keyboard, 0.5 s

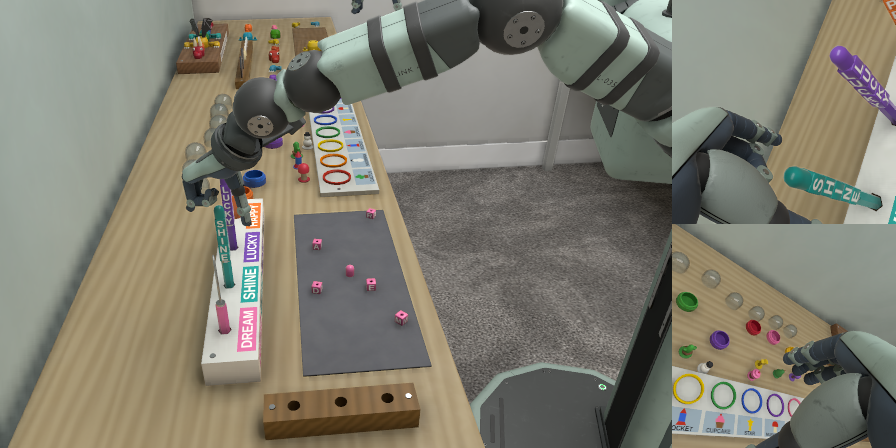R 82 270 1216, 0 100 0, -89 0 46, 81, tips 13 -10 103, 18 89 104, 3 90 105, -11 90 102. L -172 426 692, 0 100 1, 92 0 -40, 55, tips 13 6 104, 13 -88 104, 5 -36 62, -8 -34 56. Base. Camera 600, -1 54 84, 100 1 0

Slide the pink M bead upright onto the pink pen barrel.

L> d77 f16 s16 i4 e7 l3 x29 thumb 0 -16 0 index 0 13 0
